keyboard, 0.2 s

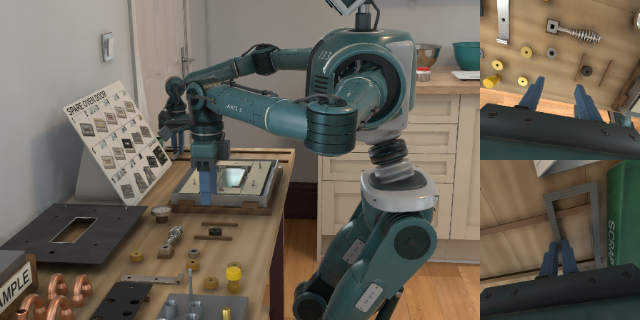R -214 538 1979, 0 100 0, -99 0 14, 9. L -74 430 1233, 0 100 0, 15 0 99, 53. Base. Camera 558, -1 28 96, 100 2 0

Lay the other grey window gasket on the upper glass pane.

R> d2 r1 x9
